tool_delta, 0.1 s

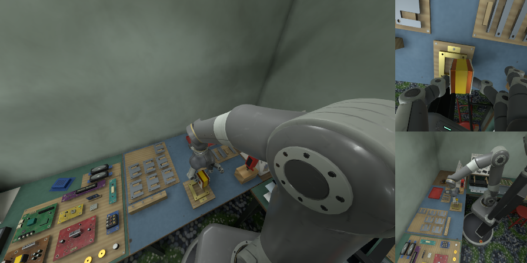R 26 618 337, 7 99 -11, 86 0 52, 40, tips 0 -33 175, 30 99 175, 0 30 177, -30 99 175. Base. Camera 735, 0 68 73, 100 0 0

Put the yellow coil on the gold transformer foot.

R491476499502499509485t500527491i500500500m500461483r500500500 B500500500
